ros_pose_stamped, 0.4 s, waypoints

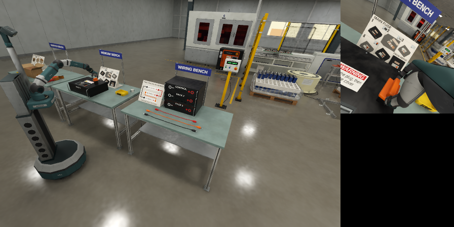R 605 510 1024, -8 14 -99, 87 49 0, 35, tips 15 11 125, 14 78 125, 6 44 63. Base. Camera 663 -1863 1804, 39 76 -53, 90 -42 6
pose: {position: {x: 0.6049, y: 0.5101, z: 1.0239}, orientation: {x: -0.503, y: -0.861, z: -0.040, w: 0.069}}
gripper: {position: 0.0353}
thumb: {thumb_x: 0.0148, thumb_y: 0.0111, thumb_z: 0.1246}
index: {index_x: 0.0137, index_y: 0.0784, index_z: 0.1250}
middle: {middle_x: 0.0064, middle_y: 0.0444, middle_z: 0.0631}
base: {forward: 0.0000, left: 0.0000, turn_left: 0.000}

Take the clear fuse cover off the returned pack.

pose: {position: {x: 0.5777, y: 0.5228, z: 1.0439}, orientation: {x: -0.501, y: -0.862, z: -0.041, w: 0.070}}
gripper: {position: 0.0559}
thumb: {thumb_x: 0.0157, thumb_y: -0.0015, thumb_z: 0.1241}
index: {index_x: 0.0147, index_y: 0.0942, index_z: 0.1254}
middle: {middle_x: 0.0064, middle_y: 0.0436, middle_z: 0.0730}
